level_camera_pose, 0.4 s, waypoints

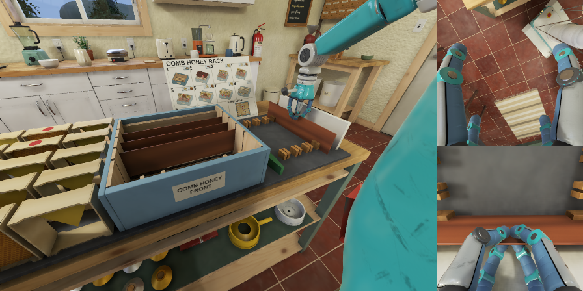R 309 271 605, 0 100 -1, 38 1 92, 6, tips 0 -9 123, 8 0 125, 0 10 124, -10 0 124. L -415 -90 -161, 0 100 0, 70 0 72, 126, tips 0 73 123, 73 0 123, 0 -73 123, -73 0 123. Base. Head -46 34. Camera 357, 0 56 83, 100 0 0
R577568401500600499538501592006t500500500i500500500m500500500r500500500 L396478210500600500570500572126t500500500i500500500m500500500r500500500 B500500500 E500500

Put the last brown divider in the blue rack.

R577566401500600499538501592000t500526480i467500469m500467471r538500468
